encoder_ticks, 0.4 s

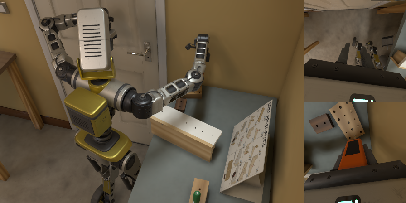R joints 82 23 -71 47 -106 97 -83, 603 -231 193, 0 0 -100, 97 26 0, 42. L joints 125 57 -108 111 -69 94 52, 389 250 318, 0 0 -100, 0 -100 0, 31. Torso joints 469. Base. Camera -708 -826 1445, 56 41 -73, 54 -84 -5
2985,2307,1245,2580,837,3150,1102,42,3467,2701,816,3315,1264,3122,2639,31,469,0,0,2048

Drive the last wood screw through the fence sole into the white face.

3006,2307,1247,2581,843,3173,1105,32,3468,2702,816,3315,1265,3123,2639,31,469,0,0,2048
